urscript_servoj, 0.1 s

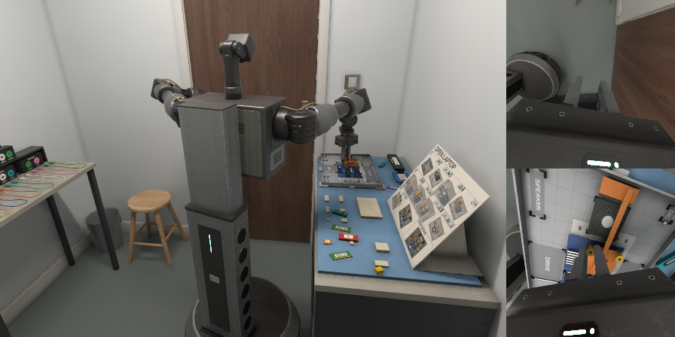R joints 95 20 -115 57 -72 16 80, 652 -285 862, 0 0 -100, 75 -67 0, 14. L joints 109 61 -126 91 -70 9 -147, 490 518 879, 1 -1 -100, 100 6 1, 31. Torso joints 701. Base. Camera -951 -655 1509, 79 46 -40, 49 -87 -4
servoj([1.6536, 0.3542, -2.0089, 0.9959, -1.2645, 0.2805, 1.3983]) # right
rq_move(222) # right
servoj([1.9016, 1.0667, -2.1973, 1.5967, -1.2207, 0.1525, -2.5739]) # left
rq_move(183) # left
set_torso([0.701])
set_base([0.000, 0.000, 0.0000])

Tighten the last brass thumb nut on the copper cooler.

servoj([1.6392, 0.3529, -1.9836, 0.9789, -1.2817, 0.2646, 1.8609]) # right
rq_move(231) # right
servoj([1.8968, 1.0664, -2.1976, 1.5961, -1.2158, 0.1506, -2.5735]) # left
set_torso([0.704])
set_base([0.000, 0.000, 0.0004])
